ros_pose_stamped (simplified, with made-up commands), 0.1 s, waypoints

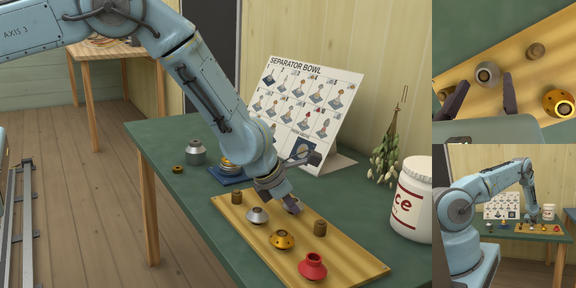R 722 -260 33, 54 -15 -83, -26 -97 1, 63. Base. Camera 287 -787 449, 40 83 -38, 90 -43 0
pose: {position: {x: 0.7219, y: -0.2604, z: 0.0326}, orientation: {x: 0.947, y: -0.122, z: 0.293, w: 0.041}}
gripper: {position: 0.0635}
base: {forward: 0.0000, left: 0.0000, turn_left: 0.000}

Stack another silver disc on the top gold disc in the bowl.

pose: {position: {x: 0.7352, y: -0.2557, z: 0.0286}, orientation: {x: 0.948, y: -0.120, z: 0.291, w: 0.041}}
base: {forward: 0.0000, left: 0.0006, turn_left: 0.000}
